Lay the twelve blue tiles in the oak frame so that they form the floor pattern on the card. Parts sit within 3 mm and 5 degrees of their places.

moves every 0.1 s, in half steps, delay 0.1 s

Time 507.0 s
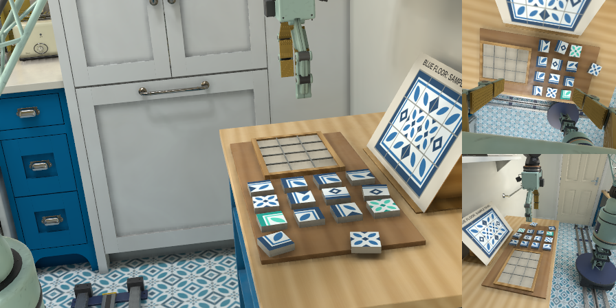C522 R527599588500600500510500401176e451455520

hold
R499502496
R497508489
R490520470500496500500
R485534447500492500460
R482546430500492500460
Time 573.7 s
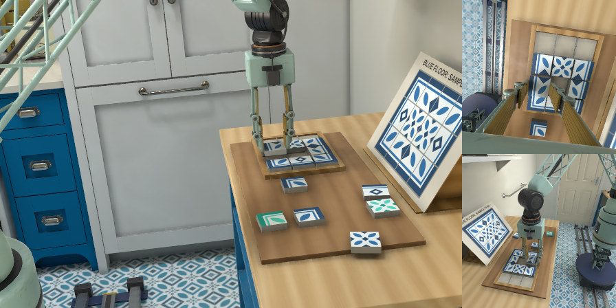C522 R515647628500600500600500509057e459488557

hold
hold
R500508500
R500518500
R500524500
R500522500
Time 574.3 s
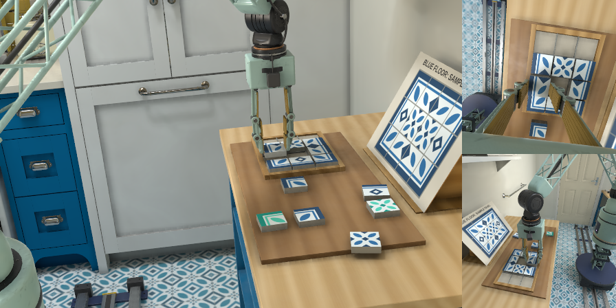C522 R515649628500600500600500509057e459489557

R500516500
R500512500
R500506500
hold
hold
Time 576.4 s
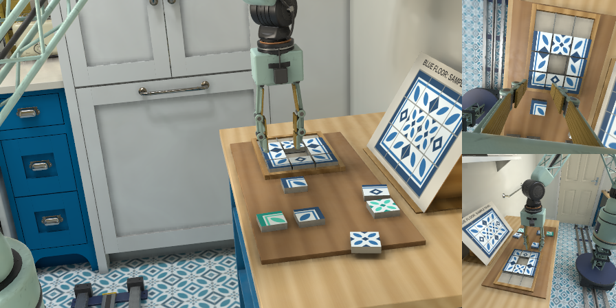C522 R520641608500600501600500509069e460478545

R519504410
R517516422
R513524443
R508528467
R505526485
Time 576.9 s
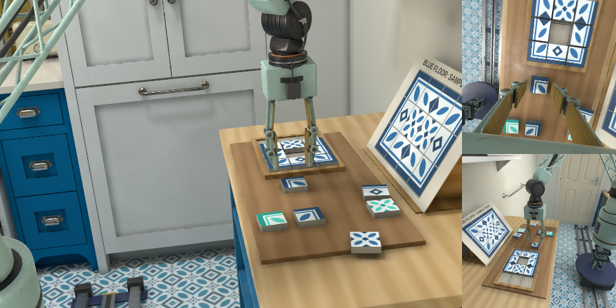C522 R524645587500600501600500508069e465473534

R501522496
R498512499
hold
hold
hold
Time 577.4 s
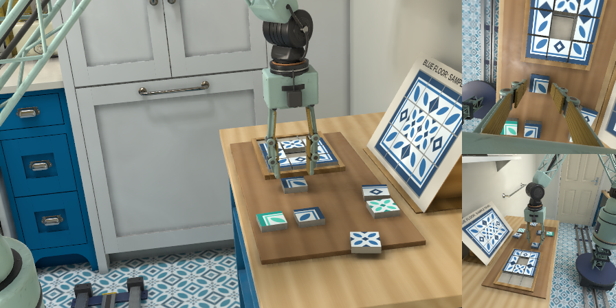C522 R524649586500600500600500509069e467475535

hold
R500510500
R500520500
R500526500
R500524500
R500518500
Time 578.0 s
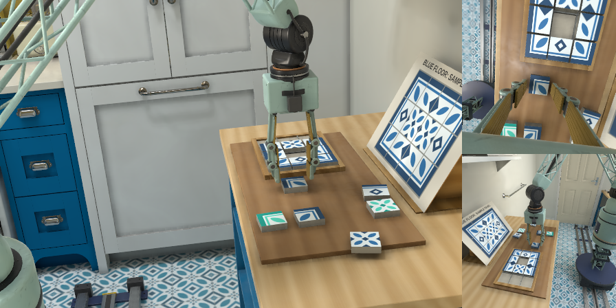C522 R524652586500600500600500509069e468477536

R500512500
R500506500
hold
hold
R500500500500502500484
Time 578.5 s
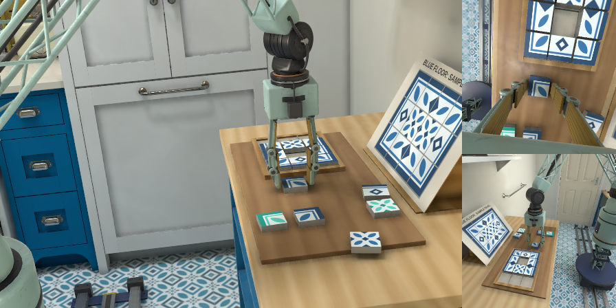C522 R524655586500600500600500509069e469479537

hold
hold
hold
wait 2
R500494500
R500482500
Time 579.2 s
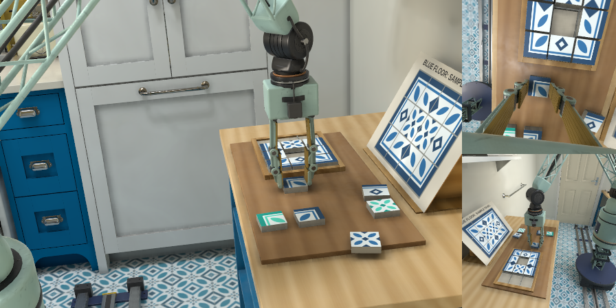C522 R524655586500600500600500508057e469479537

R499466504
R497452510
R496446528
R491452556500498500500
R486468579
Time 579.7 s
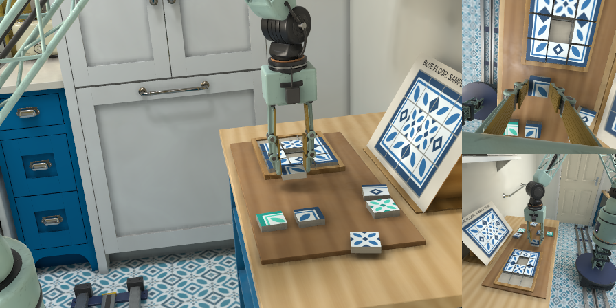C522 R524646589500600500600500508057e465474535

R485484592
R486496596
R485502598
R483500599
R483500597
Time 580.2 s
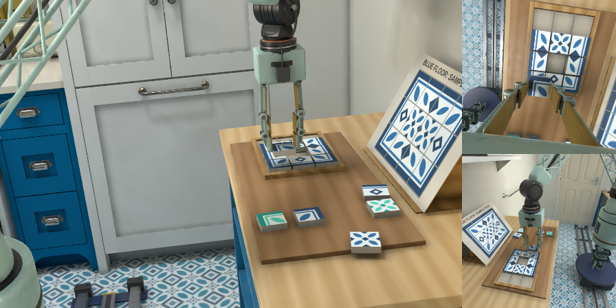C522 R520641614500600498600500508057e460480548

R483500597
R483502597
R484502595
R484502595504498499500
R486506588
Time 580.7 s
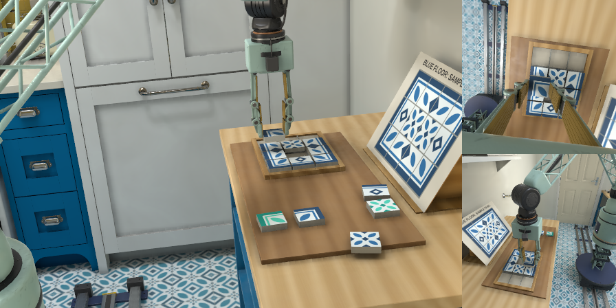C522 R515641641500600498600500508057e457492562

R488512576
R492518554
R495522532
R497520516
R501516504
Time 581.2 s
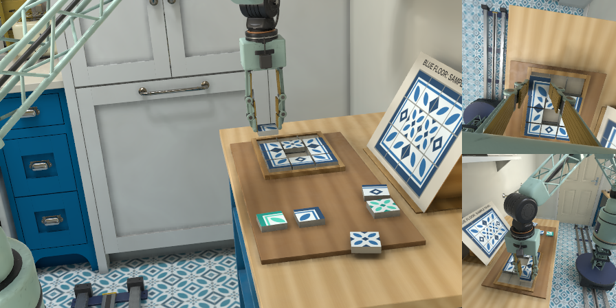C522 R512645659500600499600500509057e455504572

R502510499
R501504498
hold
hold
hold
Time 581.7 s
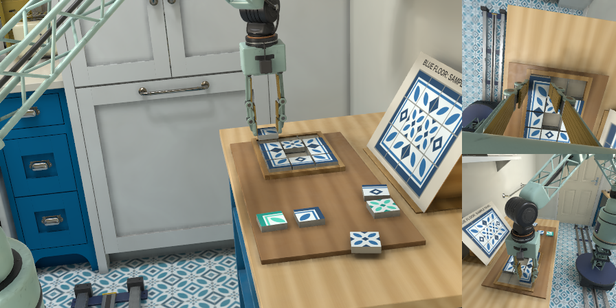C522 R512647659500600500600500509057e456505573

R500508500
R500518500
R500524500
R500522500
R500516500
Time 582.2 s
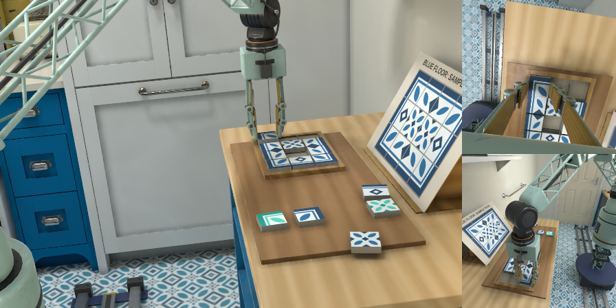C522 R512651659500600500600500509057e456507574

R500512500
R500506500
hold
hold
R500500500500500500512
hold
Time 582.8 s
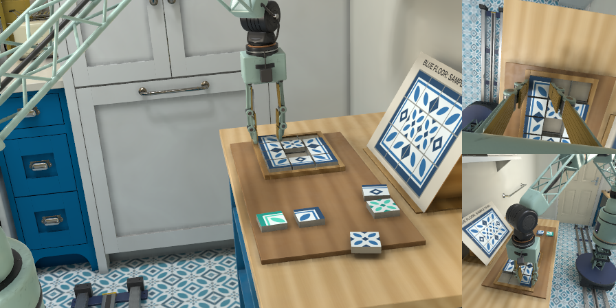C522 R512653659500600500600500509057e456509574

hold
hold
hold
hold
R500494500
R500484500
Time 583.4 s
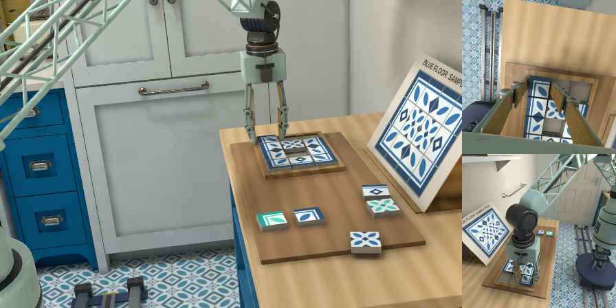C522 R512653659500600500600500509069e457509574

R499472496
R503460490
R509454469
R518458441500502500500
R523472417500504500500
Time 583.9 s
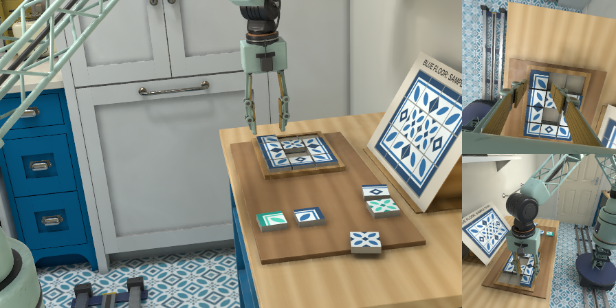C522 R514644654500600500600499509069e456502570

R527484404498506501500
R529494398498506501500
R531500397498504501500
R529500396498504501500
R529500396498504501500
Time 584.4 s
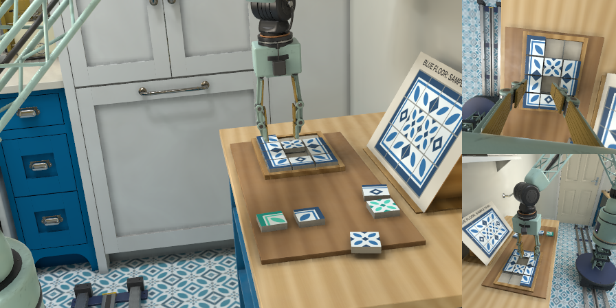C522 R521641627501600502600499505069e460487555

R529498396496504501500
R529498396496506501500
R531500399
R529500396496504501500
R529500396496506501500
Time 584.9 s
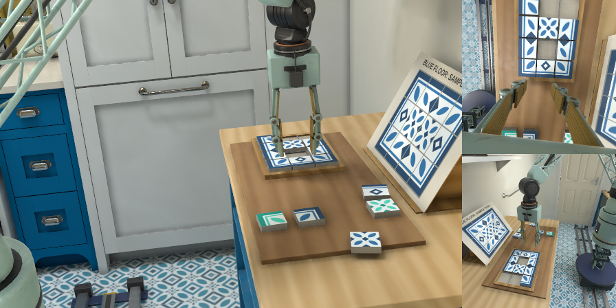C522 R529641598501600502600499501069e465477539

R529500398
R529500398498504501500
R529500398498506501500
R531500397
R531500397496504501500
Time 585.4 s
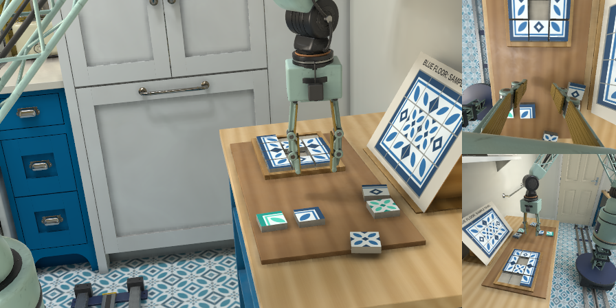C522 R537641570500600502600500496069e471471523

R529500396496506499500
R529498398496506499500
R529500398
R531500397496504501500
R529500396496506499500
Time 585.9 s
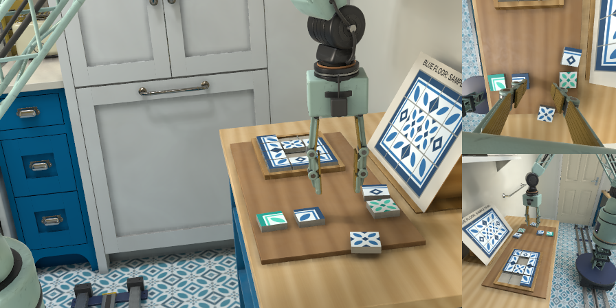C522 R544641544500600501600500492069e477467507

R531500399
R526506408498504499500
R522516421498504501500
R517524443496504501500
R512528468
